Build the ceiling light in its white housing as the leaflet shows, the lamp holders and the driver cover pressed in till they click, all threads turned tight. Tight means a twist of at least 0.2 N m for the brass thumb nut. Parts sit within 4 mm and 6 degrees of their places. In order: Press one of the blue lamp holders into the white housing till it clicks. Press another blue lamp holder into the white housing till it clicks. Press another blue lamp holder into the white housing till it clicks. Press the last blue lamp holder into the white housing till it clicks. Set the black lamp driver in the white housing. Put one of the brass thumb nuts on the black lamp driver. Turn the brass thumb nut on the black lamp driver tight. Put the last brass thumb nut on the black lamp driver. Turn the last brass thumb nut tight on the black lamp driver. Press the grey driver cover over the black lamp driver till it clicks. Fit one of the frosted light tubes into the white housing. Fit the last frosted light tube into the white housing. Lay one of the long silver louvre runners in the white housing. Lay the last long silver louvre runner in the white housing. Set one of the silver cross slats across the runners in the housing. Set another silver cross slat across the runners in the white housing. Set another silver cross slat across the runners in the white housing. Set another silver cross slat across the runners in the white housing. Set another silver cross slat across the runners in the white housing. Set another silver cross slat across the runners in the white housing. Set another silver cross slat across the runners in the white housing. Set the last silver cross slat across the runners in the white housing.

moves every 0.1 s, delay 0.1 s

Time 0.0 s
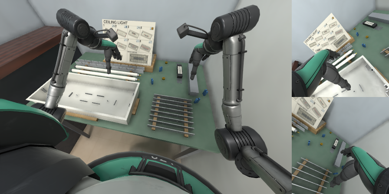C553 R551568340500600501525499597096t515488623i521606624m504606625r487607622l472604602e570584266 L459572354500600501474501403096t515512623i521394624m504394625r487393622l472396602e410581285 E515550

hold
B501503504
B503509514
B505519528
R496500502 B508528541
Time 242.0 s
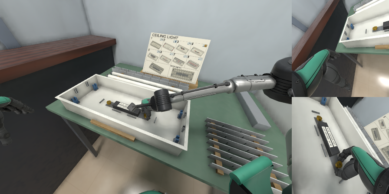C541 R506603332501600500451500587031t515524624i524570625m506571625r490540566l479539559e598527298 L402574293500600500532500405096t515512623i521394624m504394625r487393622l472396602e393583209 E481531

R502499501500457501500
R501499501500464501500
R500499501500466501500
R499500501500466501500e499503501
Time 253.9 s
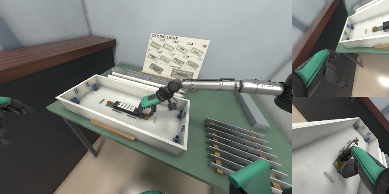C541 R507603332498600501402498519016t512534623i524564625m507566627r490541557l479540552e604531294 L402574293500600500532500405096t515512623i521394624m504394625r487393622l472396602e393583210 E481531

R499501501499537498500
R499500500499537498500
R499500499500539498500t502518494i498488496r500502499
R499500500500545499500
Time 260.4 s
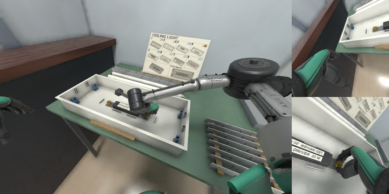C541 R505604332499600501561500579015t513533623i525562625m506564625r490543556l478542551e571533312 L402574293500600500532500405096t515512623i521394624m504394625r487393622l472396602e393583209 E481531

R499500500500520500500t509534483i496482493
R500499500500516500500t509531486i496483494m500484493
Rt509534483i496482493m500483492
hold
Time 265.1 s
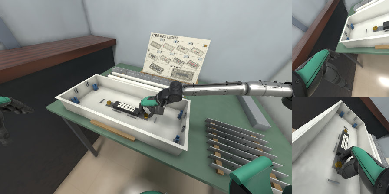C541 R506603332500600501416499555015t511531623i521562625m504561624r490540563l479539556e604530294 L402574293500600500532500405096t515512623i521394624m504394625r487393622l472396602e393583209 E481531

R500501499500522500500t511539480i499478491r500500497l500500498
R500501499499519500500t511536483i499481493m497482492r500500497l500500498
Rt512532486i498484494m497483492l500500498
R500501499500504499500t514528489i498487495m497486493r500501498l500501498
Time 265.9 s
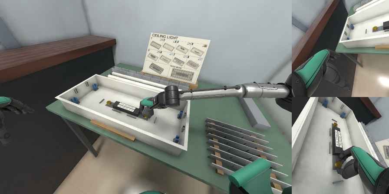C541 R506603332500600501434499576016t511531623i524561625m505562625r490541557l479541552e602531295 L402574293500600500532500405096t515512623i521394624m504394625r487393622l472396602e393583209 E481531

R499501499499518500500t512526490i497487495m500487494r500502499e490499508
R499501498500521500500t512527489i496486494
R499501499500521500500t512528489i496485494m501487494
R499501499500521500500t508530487i497484494m501484493
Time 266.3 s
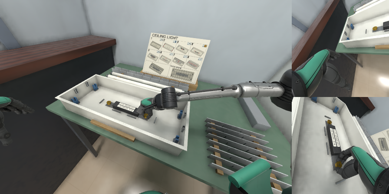C541 R506603332499600501454499589015t516531623i524561625m505562625r490543556l478542551e599531299 L402574293500600500532500405096t515512623i521394624m504394625r487393622l472396602e393583209 E481531

R500500500500521500500t508534484i497483493m500482491e482497512
R499501499500521499500m499481491
R499500500500519499500t510532486i496485494
R500500500t510531486m501482491
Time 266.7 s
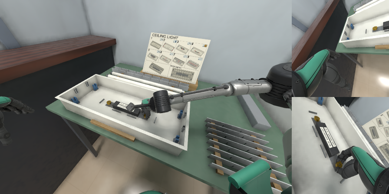C541 R506603332500600501481499598014t513532623i525559624m504562625r490543556l478541551e592530303 L402574293500600500532500405096t515512623i521394624m504394625r487393622l472396602e393583209 E481531

R500500500499504500500t511530487i496487495m501483492
Rt511529488i496488495
Rt511528489m499484492
Rt507517495i498493498m501490496
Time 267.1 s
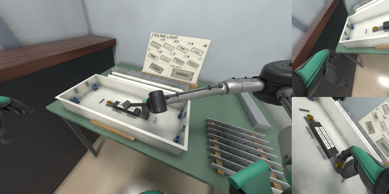C541 R505603332500600500487500599014t513532623i525559625m504562625r490543556l478541551e591530303 L402574293500600500532500405096t515512623i521394624m504394625r487393622l472396602e393583209 E481531

Rt501503500i500499500m501498500
Rt500499500i501501500m501501500
Rt500499500i500501500m500501500
R501500500t501498499i500502499m500501499
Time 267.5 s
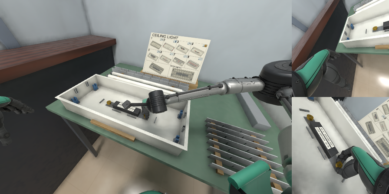C541 R505603332500600500488500599018t512530624i526561625m505565626r490543556l478541551e591530303 L402574293500600500532500405096t515512623i521394624m504394625r487393622l472396602e393583209 E481531

Rt501498500i500502500m500502500
Rt502493500i500508500m501507500r500499502l500499501
Rt502495500i500509500r500499504l500499503
Rt501496500i498507500m501503500r500497505l501497504
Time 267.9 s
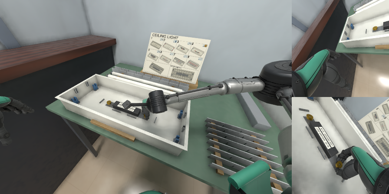C541 R506603332500600500488500599028t514525624i526566625m505569625r490542557l478541552e591530303 L402574293500600500532500405096t515512623i521394624m504394625r487393622l472396602e393583209 E481531

Rt501499501i498502501r500499506l501499505
R500499500500493500500r500500504
R500500500500475500500r500501503l500500502
R500500500500460500500r500500502l500500502e529501480
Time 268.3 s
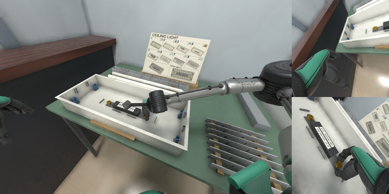C541 R506603332500600500480500598033t515523625i524570626m506571625r490541563l479539557e595531301 L402574293500600500532500405096t515512623i521394624m504394625r487393622l472396602e393583209 E481531

R501500500500453501500
R501499500500454501500r500499501l500500502e522497482
R500499501500458501500r500499501
R499499501500462501500
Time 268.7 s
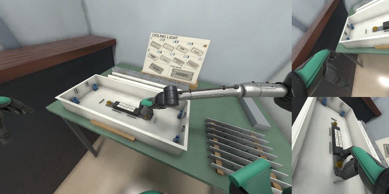C541 R506603332501600501425500567031t515523625i524569626m506569625r490540565l478539559e603530295 L402574293500600500532500405096t515512623i521394624m504394625r487393622l472396602e393583209 E481531

R498499500500473501500
Rm502506502
Rm502508502
R497501499499499500500m502509502
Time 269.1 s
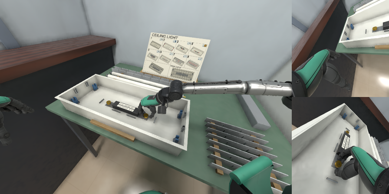C541 R506603332500600501409499541029t515523625i524570626m506564624r490540566l478539559e604530294 L402574293500600500532500405096t515512623i521394624m504394625r487393622l472396602e393583209 E481531

Rm502511502
Rm502512502
Rm502513503
Rm501514503
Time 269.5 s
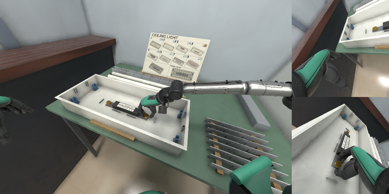C541 R506603332499600501409498541030t515523625i524570626m506566625r490540566l478539560e604530294 L402574293500600500532500405096t515512623i521394624m504394625r487393622l472396602e393583209 E481531

Rm501514502
Rt500504500i500496500m501507502
R496501499t500507500i500494500m500503501
Ri500493500m500502501
R497502498t500506500i500499500
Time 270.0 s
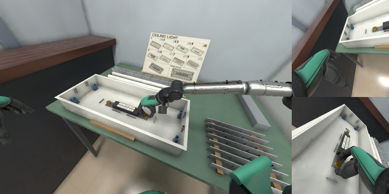C541 R506603332499600501409498541021t515529625i524566626m506564624r490540566l478539559e604530294 L402574293500600500532500405096t515512623i521394624m504394625r487393622l472396602e393583209 E481531

Rt500503500i500498499m501502501
Rt501515495i499490497m500496498r500500499l501500499
R498502498499500499500t504530487i497482494m500488495r500500497l501500497
R498502498499507499500t506541478i496477491m499482491
R498502498499515499500r500500497l501500497
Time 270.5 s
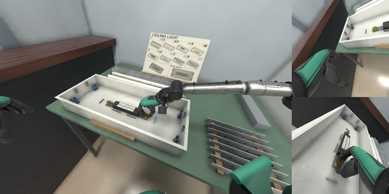C541 R506603332499600501409498542016t515532624i524563625m506562624r490540564l479539558e604530294 L402574293500600500532500405096t515512623i521394624m504394625r487393622l472396602e393583209 E481531

R498501499499519499500t506540478i497478491m500481490r500500497l501500498e497496503
R499501500499521499500t508539479m501482491l500500498
R498501500500521499500t509536482i496481493m501483492r500500497l500500498
R498501499500520500500t510533485i494485494m501484493l500500498
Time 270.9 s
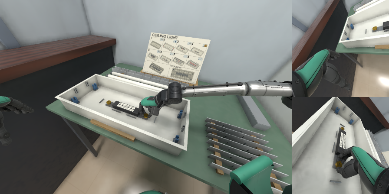C541 R506603332500600500424499565012t510533623i527560625m504562624r490540561l479539555e603529295 L402574293500600500532500405096t515512623i521394624m504394625r487393622l472396602e393583209 E481531

R499500500500514500500t511529488i494488496m501487495r500501497l500501498
Rt513525490i496489496m501488495l500501498
Rt514522492i496490497m500489496
Rt514520493i497491497m500491496r499501499l500501499
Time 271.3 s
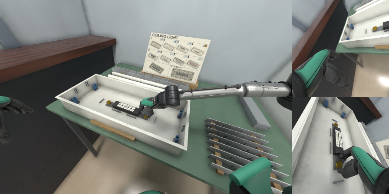C541 R506603332499600501434499575014t508533623i525561625m506563625r491540558l479540552e602530296 L402574293500600500532500405096t515512623i521394624m504394625r487393622l472396602e393583209 E481531

R500501500500502500500t514518494i497491497m500490496l500501499
R499501499500508500500t514518494r500501499
R499501499500515499500t514521493i497488496m499490496r500502499l500501499
R499501499499520499500t514525491i497487495m499488495
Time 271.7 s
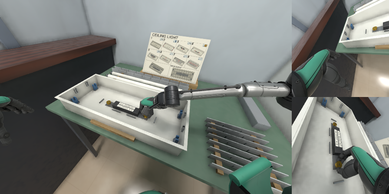C541 R506603332499600501440499580015t510532624i524562626m507563624r490541557l478541551e601530296 L402574293500600500532500405096t515512623i521394624m504394625r487393622l472396602e393583209 E481531

R499500499499521500500t515528489i497486495m499487494
R499500498500522500500t516529488i497485494e485497511
R498500498500522500500m499486494
R498500498500521500500t517528488
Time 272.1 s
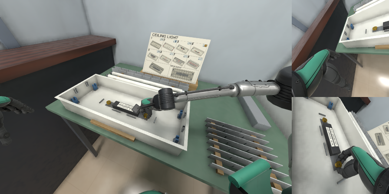C541 R506603332500600500465499594014t509533623i525562625m506561624r490543556l478542551e596530300 L402574293500600500532500405096t515512623i521394624m504394625r487393622l472396602e393583209 E481531

R497500498500520500500t519527488i496484494m500489495
R497500498500514499500
Rt520526489m500491496
R497500498500502500500t519525490i496485495
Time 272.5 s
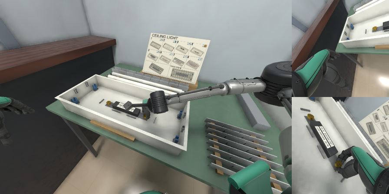C541 R506604332500600501487499599013t508534623i525562625m506560623r490543556l478542551e591530303 L402574293500600500532500405096t515512623i521394624m504394625r487393622l472396602e393583209 E481531

Rt519524491
Rt514519494i497488496m500493497
R497500499t506507499i499495499m500497499
Rt500499500i501500500m501500500
Rt501499500i500501500m500501500
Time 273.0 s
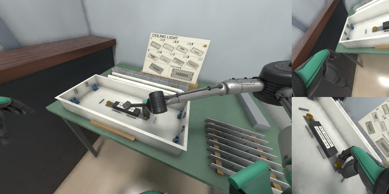C541 R506603332500600501487499599014t507533623i525563626m505561624r490543556l478542551e591530303 L402574293500600500532500405096t515512623i521394624m504394625r487393622l472396602e393583209 E481531

Rt502498500i500502500m500501500
Rt502498500i500503500m500502500
Rt503494500i500505500m500505500r500500501l500500501
Rt506488500i499510499m501513500r500500503l500498504
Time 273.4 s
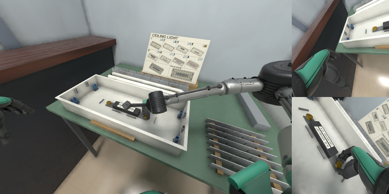C541 R506604332500600501488499599020t507530623i525566626m505564624r490543556l478542551e591530304 L402574293500600500532500405096t515512623i521394624m504394625r487393622l472396602e393583209 E481531

Rt507483501i499513500m501521501r500499504l500499503
Rt505483501i499516500m501521501r500498507l500499504
Rt502484501i500516500m500517501l500500503
Rm500507500r500500503l500500503
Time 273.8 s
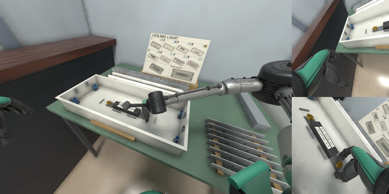C541 R505604332500600501488499599058t514511624i524582626m506586625r490541562l478540555e591530304 L402574293500600500532500405096t515512623i521394624m504394625r487393622l472396602e393583209 E481531

Rt501494500r500500502
Rl501500502
hold
R500499500r500499501
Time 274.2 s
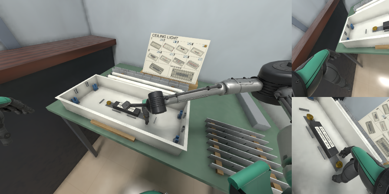C541 R505604332500600501488499599072t515503624i524590625m506591625r490541565l478540558e591530304 L402574293500600500532500405096t515512623i521394624m504394625r487393622l472396602e393583209 E481531

R500498500l500499501
R500496500500501500500
R500494500
R501487500500501500500
R503480501500502500500
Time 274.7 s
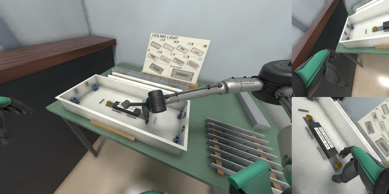C541 R505602332500600501489499599072t515503624i524590625m506591625r490540566l478539559e591529303 L402574293500600500532500405096t515512623i521394624m504394625r487393622l472396602e393583209 E481531

R509470505500504500500e507487493
R516463509500507500500
R523459513500510500500
R529460516500512500500
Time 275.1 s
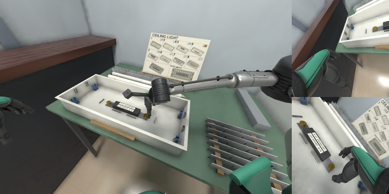C541 R510588334499600501496499600072t515503624i524590625m506591625r490540566l478539559e597525299 L402574293500600500532500405096t515512623i521394624m504394625r487393622l472396602e393583209 E481531

R535467519500514500500
R540476520500516500500
R545485521500518501500e520502481
R548491522500519501500
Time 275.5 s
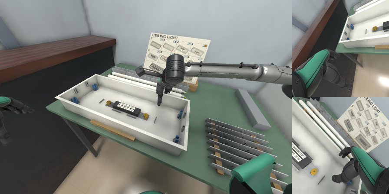C541 R525576342499600501517499598072t515503624i524590625m506591625r490540566l478539559e605525292 L402574293500600500532500405096t515512623i521394624m504394625r487393622l472396602e393583209 E481531

R550494521500519500500
R551496520500519500500
R552496519500519501500
R552496518500518501500
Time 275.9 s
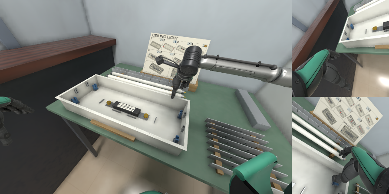C541 R546574351497600501544500590072t515503624i524590625m506591625r490540566l478539559e612529285 L402574293500600500532500405096t515512623i521394624m504394625r487393622l472396602e393583209 E481531

R553496517501518500500
R553497515501518500500
R553498514501518501500
R553498513501518501500
